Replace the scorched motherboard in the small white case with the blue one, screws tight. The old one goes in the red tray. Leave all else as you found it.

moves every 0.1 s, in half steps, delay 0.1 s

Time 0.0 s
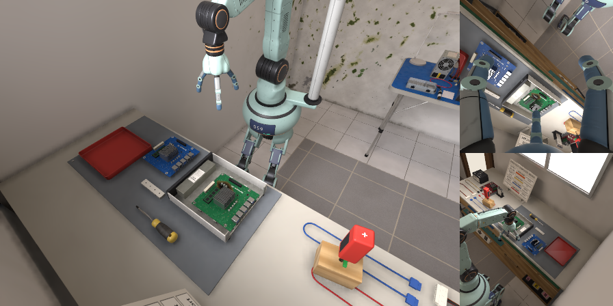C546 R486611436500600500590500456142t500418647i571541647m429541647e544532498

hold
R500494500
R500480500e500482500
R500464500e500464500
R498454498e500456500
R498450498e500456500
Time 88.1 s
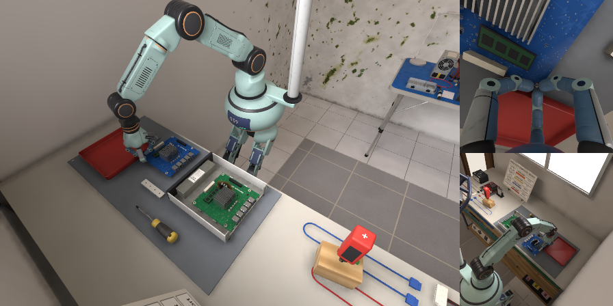C546 R406668412499600500437499422008t500486632i512506632m493506630e462556456

R503506496
R498506498m497500502
R496504499
R498502502
R500496502m498501502
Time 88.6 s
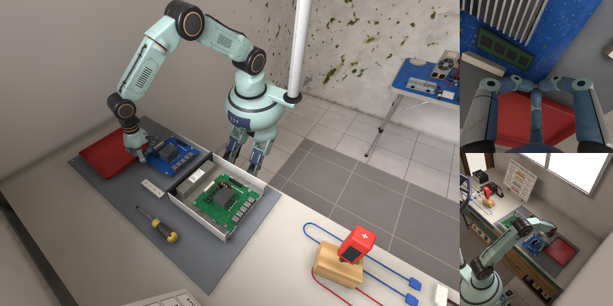C546 R406668412499600500437500422009t500486632i512506632m492505630e462556456

R500488500
R500482500m498501501
R500480500
R500486500
Rm499501500
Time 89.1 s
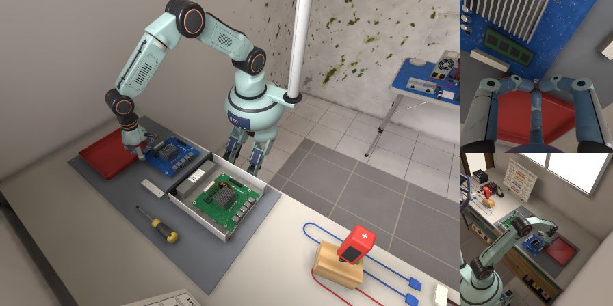C546 R406664412500600500437500422011t500486632i512506632m489506632e463555457

Ri500501500
R500500500
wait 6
R500498500
R500494500
R500486500
R503476496
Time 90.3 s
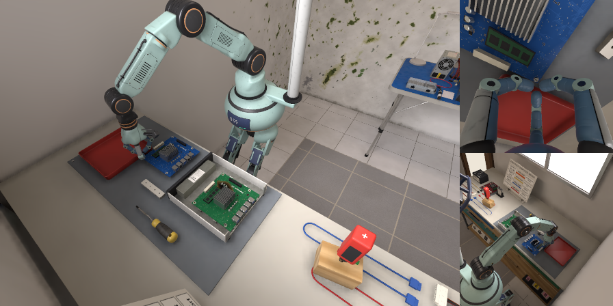C546 R406663412500600500437500422012t500486632i512507632m488507632e463554457

R525460476500498502500
R551450452498496502500
R575466432498496502500
R590490421500494502500
R593500415500494502500
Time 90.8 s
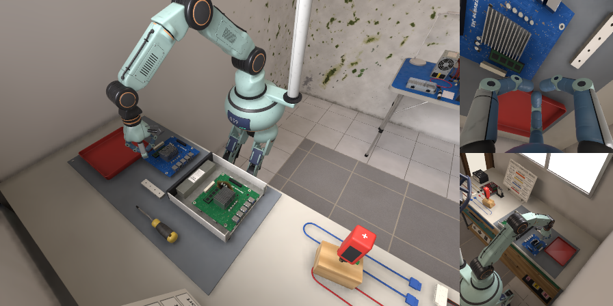C546 R416654403499600499439498421012t500486632i512507632m488507632e471549456

R593500415498494502500
R594500418498494502500
R595500416498494502500
R595500416498494502500
R595500416498494502500
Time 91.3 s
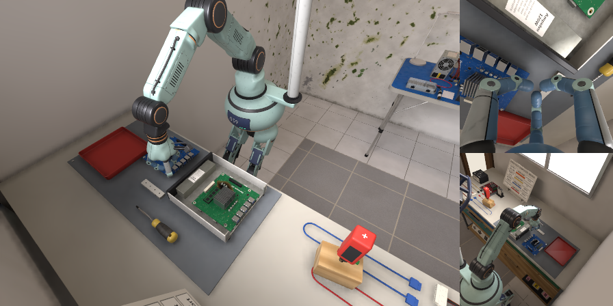C546 R442653379496600498443496418012t500486632i512507632m488507632e482550446

R592502417498494502500
R592500417498494502500
R592500417496494501500
R595502416496494501500
R595502416498494502500
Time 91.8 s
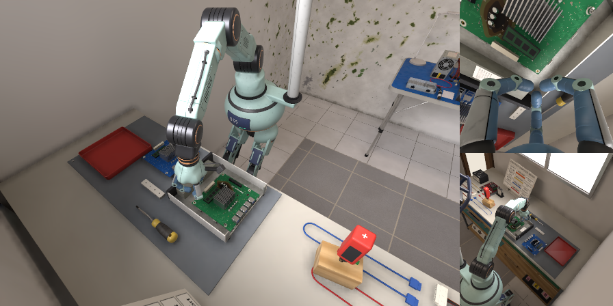C546 R467653356494600496448493415012t500486632i512507632m488507632e494557434

R590504419498496502500
R575520432497496504500
R553538453497496504500
R525544476498496500500
R507540493498498500500
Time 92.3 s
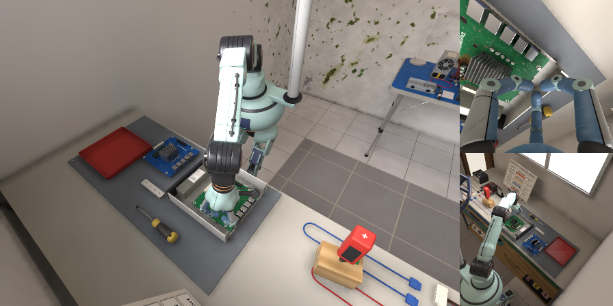C546 R489658336491599495452491413012t500486632i512507632m488507632e504572422

R498524500
R500508502
Rt500499501
hold
hold
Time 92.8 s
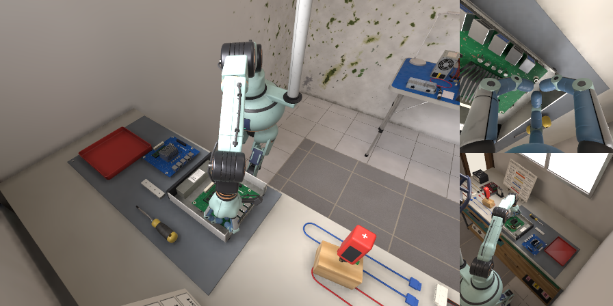C546 R490663335492599494453490412012t500486633i512507632m488507632e505575421

hold
hold
Ri500500501
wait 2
R498510498
R499520496
R498522498i500501500
R500520500
R500514500
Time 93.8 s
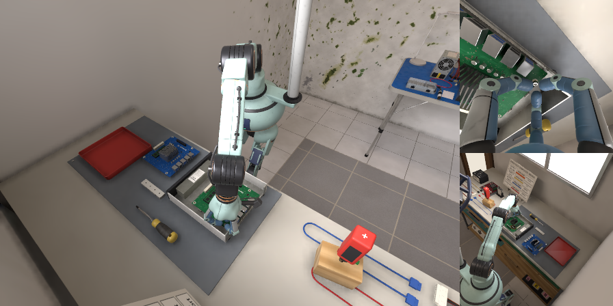C546 R490666335492599494453490412012t500485633i513506633m488507632e505577420

R500510500m499501501
hold
R498504498
Ri499501499
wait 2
Rt500505500i496498500m504499500
R498502498
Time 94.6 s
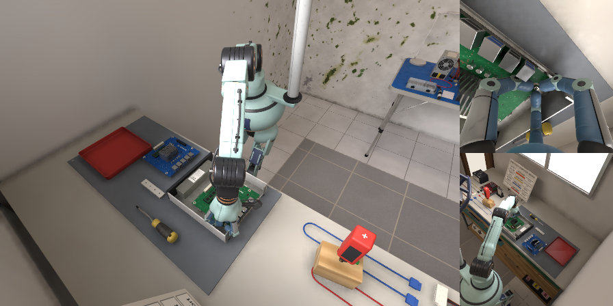C546 R490668335491599494453490413012t500486632i512507632m488506632e505578420

Rm505498500
Rt500499500i500501500m505498500
R498500500t500500499i499500499m501500499
Rt500505496i492496494m506496494
R498498498t500511493i485492489m512493489
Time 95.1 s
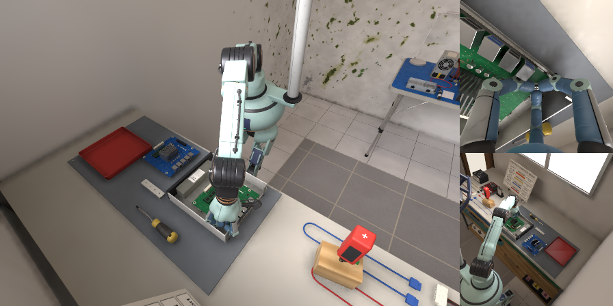C546 R490668335491599494453490412006t500488632i511506633m492505633e505578420

Rt500514491i482490485m515491486
R500496500i484492487m514492488
Rt500510494i487493490m512494490
R498496498t500507496i490494493m508495493
R498496498t500504498i494496496m505497496
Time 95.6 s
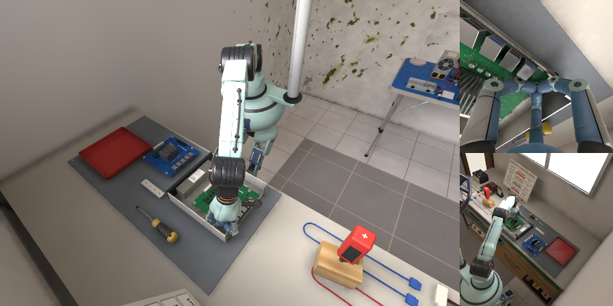C546 R490668335491599494453491412002t500491631i509505632m493504631e505577420

R498494498t500501499i497498498m501499498
hold
hold
R500496500t500503499
hold
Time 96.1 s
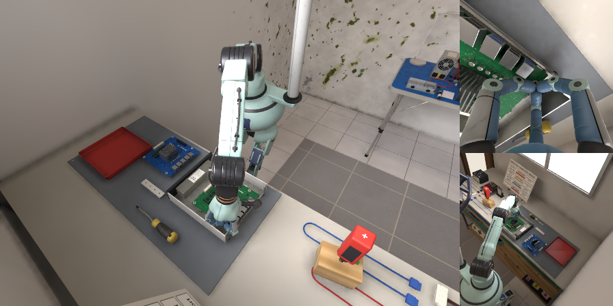C546 R490667335491599494453490412003t500489632i509504632m492504631e505577420

hold
hold
R500486500
R498470500
R498450502500500498500
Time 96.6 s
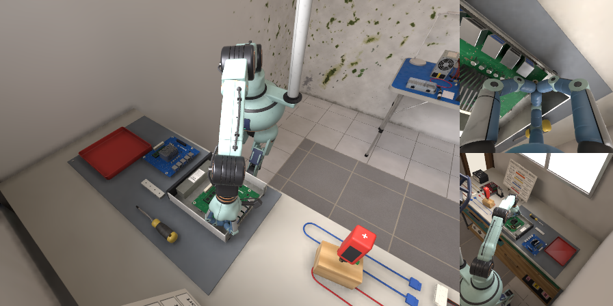C546 R490665335491599494453490412003t500490632i509505632m492505632e505576420

R491438506
R466454532503500496500
R438478560
R421490575503500496500
R421496577
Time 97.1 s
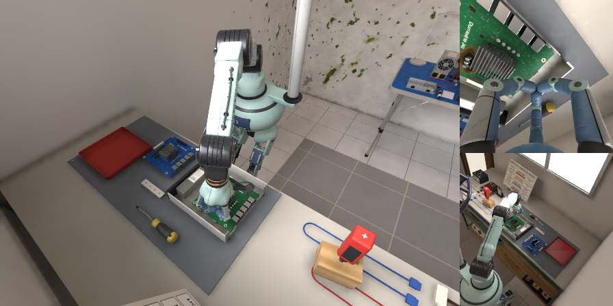C546 R482654342493600494453492412003t500490632i509505632m492505632e501565426

R421500575505502497500
R419500577
R421500575502500498500
R421498577503500496500
R421498577
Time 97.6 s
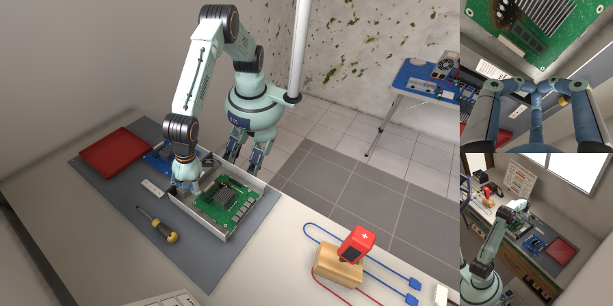C546 R461653363496600496452495412003t500490632i509505632m492505632e490553438

R422500573504500499500
R422500573504500499500
R426504572503500496500
R436520561503500496500
R453538544
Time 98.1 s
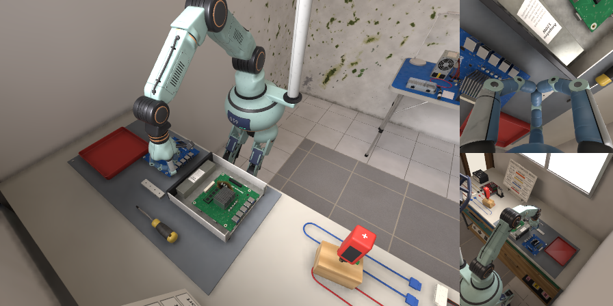C546 R439654384499600498452498412003t500490632i509505632m492505632e480548448

R475548524
R493542507502500500500
R500526500
hold
hold
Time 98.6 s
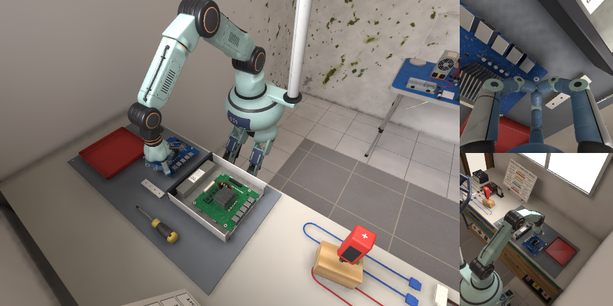C546 R433664390500600500452500412003t500490632i509505632m492505632e475553448

hold
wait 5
R500506502t500503498m502497498
R502512502
R502514502
R500512500
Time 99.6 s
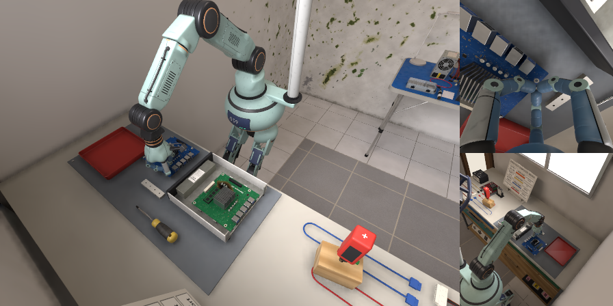C546 R433665390500600500452500412003t500490632i509505632m492504632e475553447

hold
hold
hold
R500502500
R500504500
R500506500
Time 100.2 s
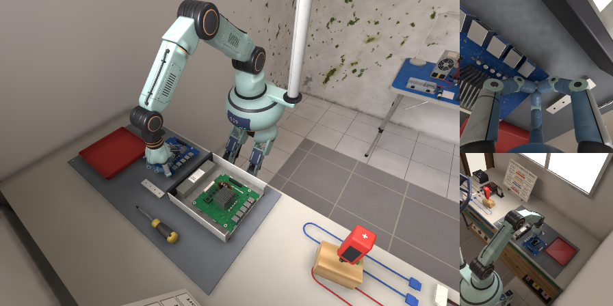C546 R433667390500600500452500412003t500490632i508505632m492504632e475554447

hold
R500502500
Ri498497498
hold
hold
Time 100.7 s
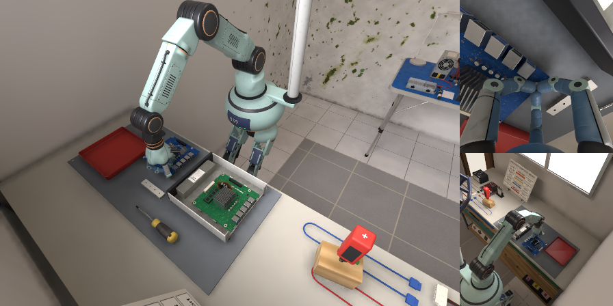C546 R433667390500600500452500412003t500490632i509505632m492504632e475554447

Rt500501499i499498499m501499499
Rt500501500i499500500m501500500
Rt500498500i502501500m498501500
Rt500497500i503502500m497502500
hold
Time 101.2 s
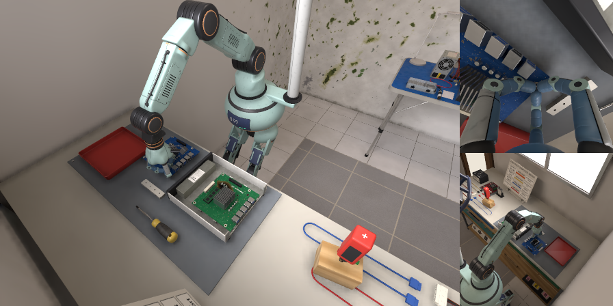C546 R433667390500600500452500412005t500489632i509505632m491505632e475554447

Rt500498500
Rt500498500
Rt500499501m499501501
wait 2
R500502500
R500504500
R502504498
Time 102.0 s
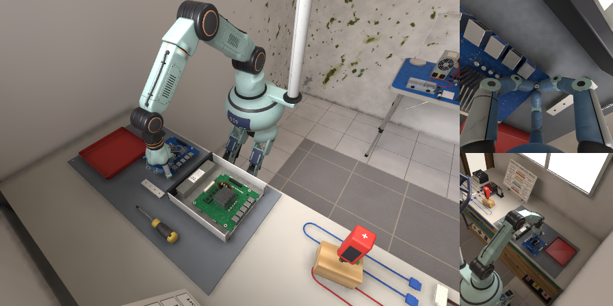C546 R433668390500600500452500412011t500486633i512507632m488507633e475554447

R504504499
R504502499
R500500498
R496500497
R494500497
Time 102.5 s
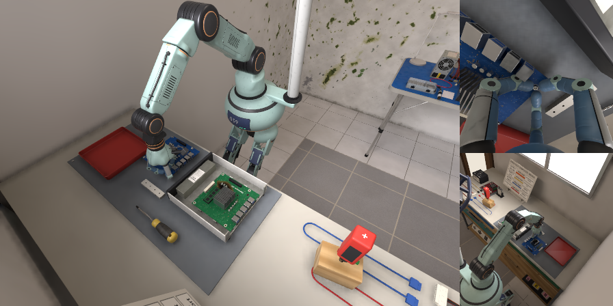C546 R433668390500600500452500412011t500486633i512507632m488507633e475555446

R494500501
R495500503
R497500506
R501500506
R503500505
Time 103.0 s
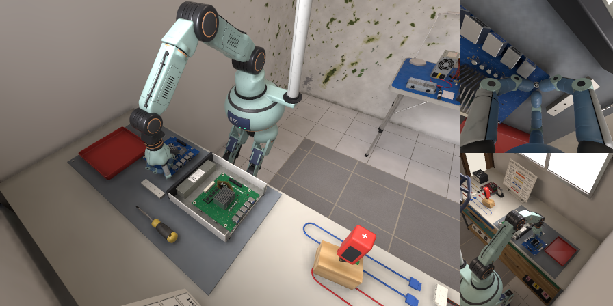C546 R432668391500600500452500412011t500486633i512507632m488507633e474555446

R506500501
R506500499
R505500497
R503500496
R498500498
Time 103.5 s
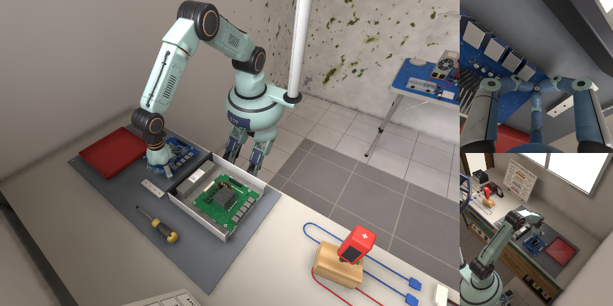C546 R433668390500600500452500412011t500486633i512507632m488507633e475554446

R496498499
R496496499
R498490500
R500484500
R500482500
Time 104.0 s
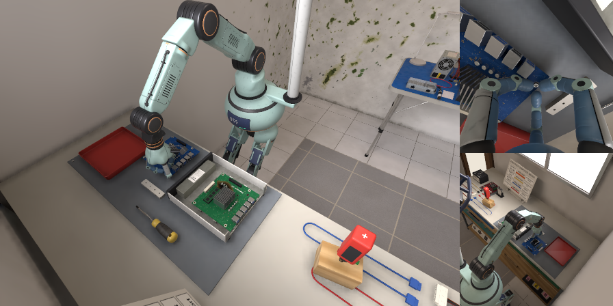C546 R433667390500600500452500412011t500486633i512507632m488507633e475554447

R500480500
R500486500
R500494500
hold
hold
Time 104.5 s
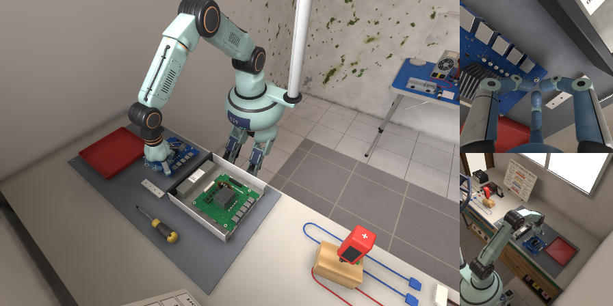C546 R433663390500600500452500412011t500486633i512507632m488507633e476552448

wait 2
R500488500
R502468498500502500500
R512438492500504500500
R525420484500504500500
R554438469500506500500
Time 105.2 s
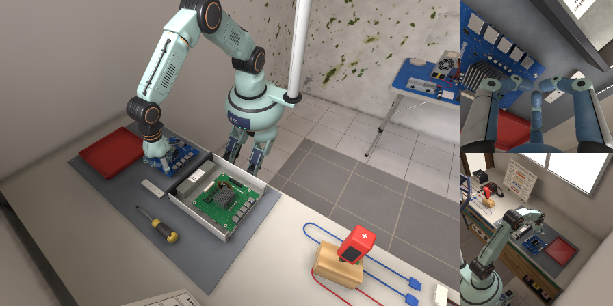C546 R434656390500600500451500413011t500486633i512507632m488507633e478549450

R584474454500508498500
R596492444502508498500
R598496443502506500500
R596496444500508500500
R595496446498508500500
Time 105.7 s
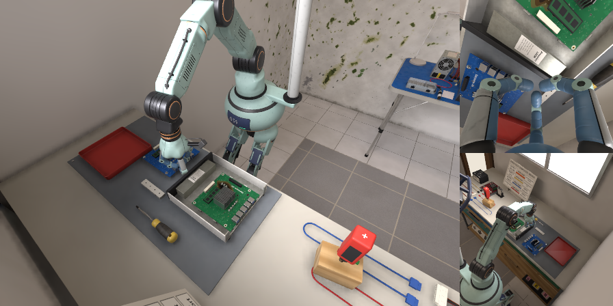C546 R455647377500600501446500416011t500486633i512507632m488507633e488546447

R597496447498508498500
R598496445500508498500
R598496443500506500500
R589498449498506500500
R552498471
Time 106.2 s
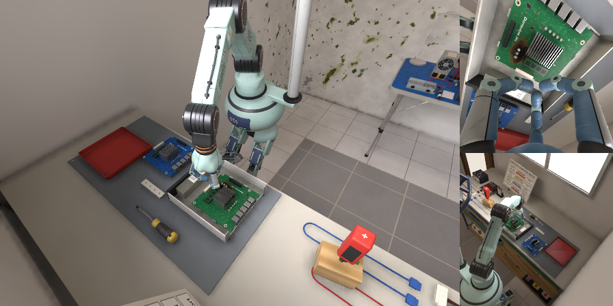C546 R485646360499600500439500421011t500486633i512507632m488507633e501550437

R516498491
hold
hold
R500500500t500499500i501501501
Rt500492506i507505507m493504506
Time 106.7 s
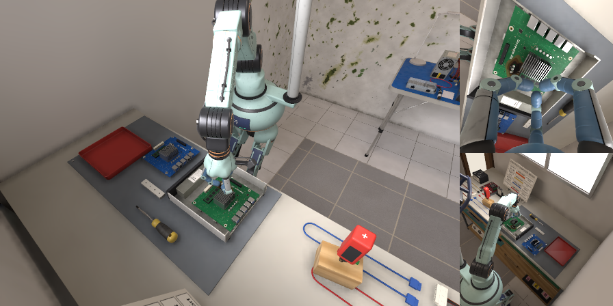C546 R489645358500600500438500422011t500486633i512507632m488507633e502551437

Rt500475514i525515516m475515516
Rt500453516i544526516m455526516
Rt500444508i546526508m453527508
Rt500456500i538521499m462522499
Ri521512496
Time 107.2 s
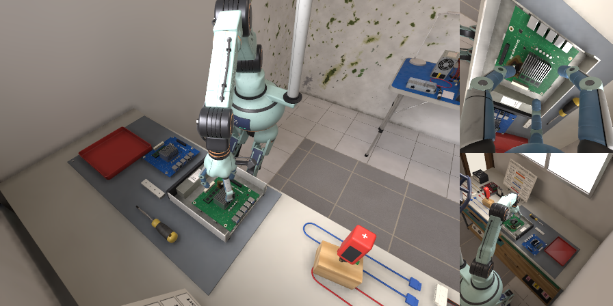C546 R489645358500600500438500422099t500443650i550529650m450529651e502550437

Rt500491498
hold
Rt500498500
R500506500t500510501i492495500m508495500
R500520500t500513500i489494500m510494500
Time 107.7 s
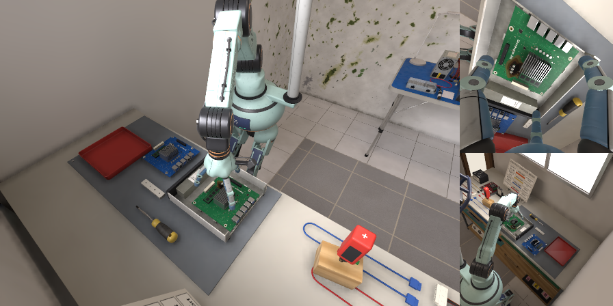C546 R489645358500600500438500421142t500418647i570541647m429541647e502550437

R500526500i490494500m509495500
R500516500t500507499i491495500m508495499
Rt500505499i490494499m509495499
Rt500505500i490494500m509495500
Rt500506500i490494500m510494500
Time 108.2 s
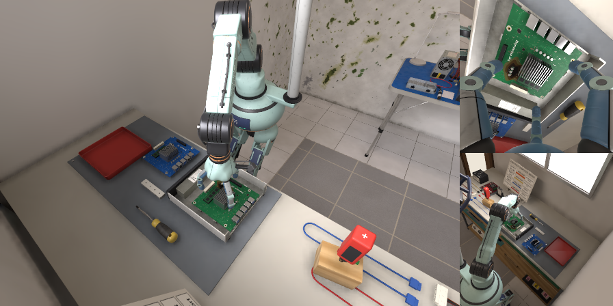C546 R489649358500600500438500421115t500433647i555532647m444533647e502552436

Rt500507500i495497500m504497500
Rt500508500i496498500m504498500
Rt500508500i498499500m504498500
Rt500499500i495497500m505498500
Rt500509500i482490498m518490498
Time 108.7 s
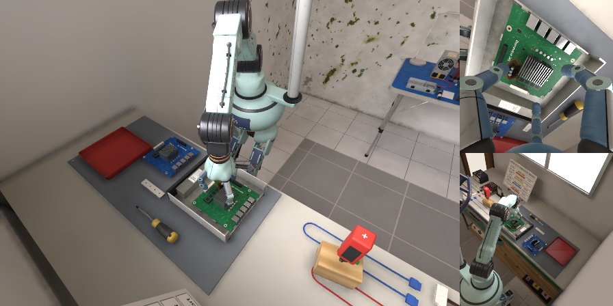C546 R489649358500600500438500421094t500443647i546527647m452528647e502552436

Rt500502500i500499500m501499500
R500510500t500504500i504502500
R502534502
R503550505500502500500
R504546503
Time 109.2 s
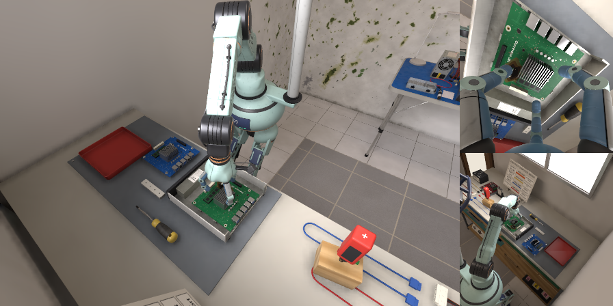C546 R489653358500600500438500421086t500448647i544525647m456525647e501553435

R502532502m499501500
R500522500
R498514500
R500508500
hold
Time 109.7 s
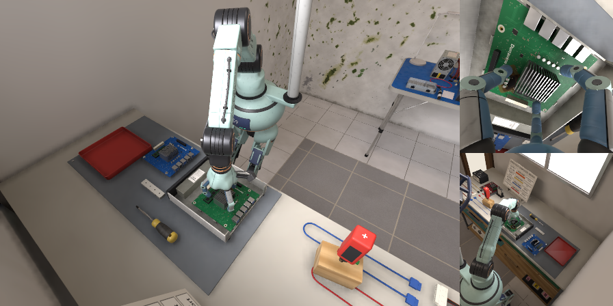C546 R489661358500600500437500422088t500448647i545526646m455526647e501556433

R500500500
hold
Rt500505500i495498500m504498500
hold
Rt500505500m504498500
Rt500505500i496497500m504497500
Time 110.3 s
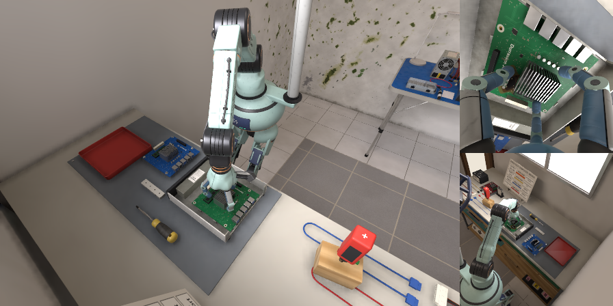C546 R489662358500600500437500422081t500452647i541524646m458525647e501556433

Rt500505500i496497500m504497500
Rt500505500i496497500m504497500
Rt500505500i496498500m505498500
Rt500505500i496498500m505498500
Rt500506500i496498500m505498500
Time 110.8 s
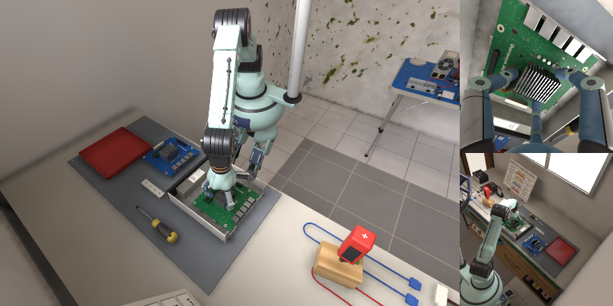C546 R489662358500600500437500422068t500459647i536521646m463521647e501556433

Rt500506500i496498500m505497500
Rt500506500i496498500m505497500
Rt500501500i496498500m505497500
Ri500499500m505497500
Rm505497500
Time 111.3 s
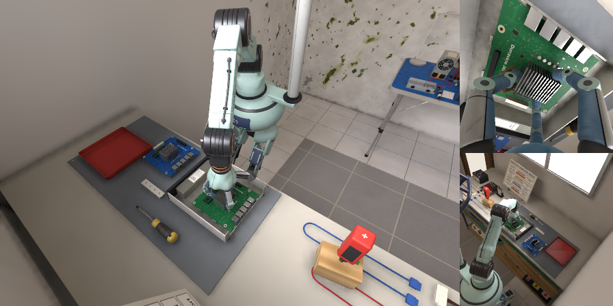C546 R489662358500600500437500422056t500464647i532519647m470518647e501556433

Rt500505499i496498499m504498499
Rt500516495i482490494m516491493
Rt500526490i470483486m527484485
Rt500529487i465481482m532481481
Rt500528488
R500496498m531483483
R498492498i467482483
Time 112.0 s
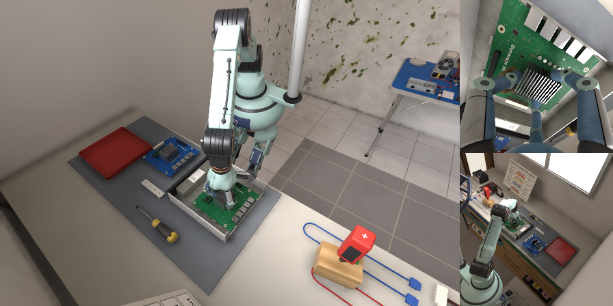C546 R489662358500600500437500422050t500467646i530517646m473515646e501556432

R498484498t500527489
R498472500500500500500
R500462500
R500450500t500522491i467483483m533484482
R500446500
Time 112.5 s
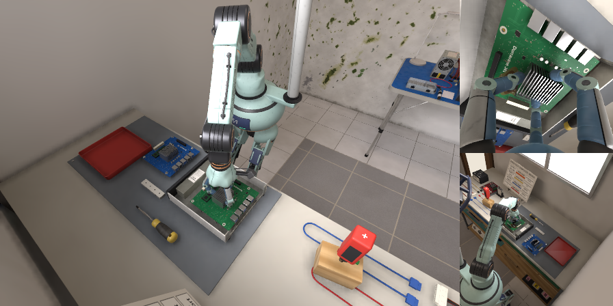C546 R489657358500600500438500422047t500471645i530516646m472515646e501554434

R500452500
R500468500
R500484500i466484483m533485482
hold
hold
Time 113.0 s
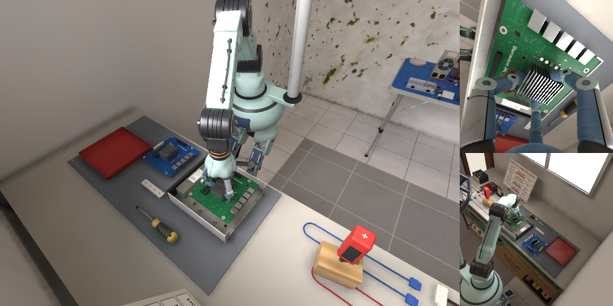C546 R489647358500600500438500422047t500471645i530516646m473515646e502550437

hold
hold
R477498512m534485482
R451498526i465485483m534486482
R428496540
R414498549
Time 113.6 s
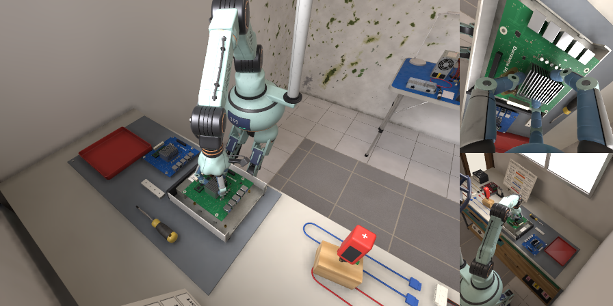C546 R482647362500600500438500422047t500471645i530517646m473515646e500549439

R409498551
R410498549i464485481m535486481
R408498548498500502500
R405498552
R407498552
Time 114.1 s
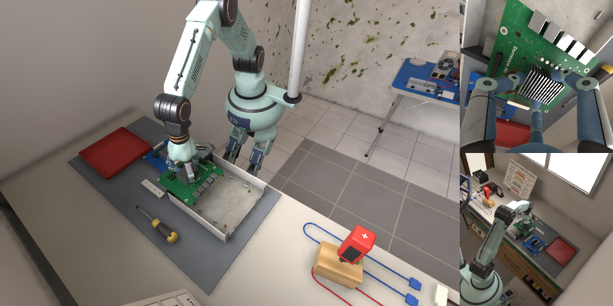C546 R457647376500600499438499422047t500472645i530517646m473516646e490545446

R409498551t500519492
R407498550
R410498549
R410498549
R407498550500498502500
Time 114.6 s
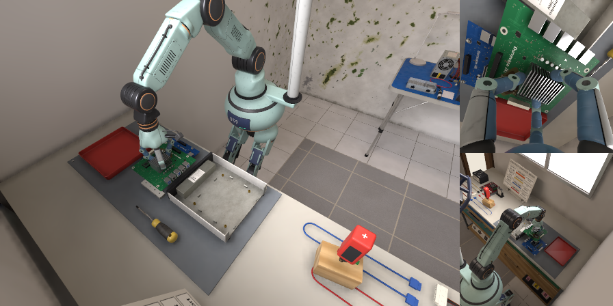C546 R431647390500600498438499422047t500472645i530517646m473516646e479546452

R407498550
R409498551498500502500t500518492i463486481m536486480
R407498550
R409498551
R407498550
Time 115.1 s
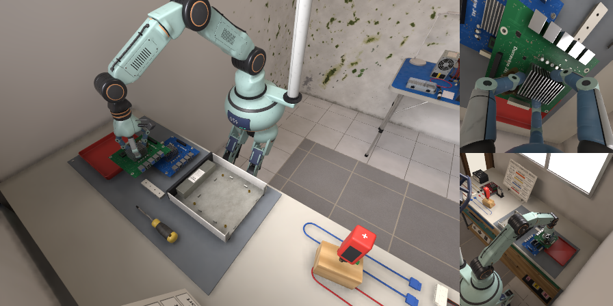C546 R406646405500600497438498421047t500472645i530517646m473516646e468550457

R410500549t500517493i463487481m535487481
R407500550
R407502550
R412512549498500502500
R421526542
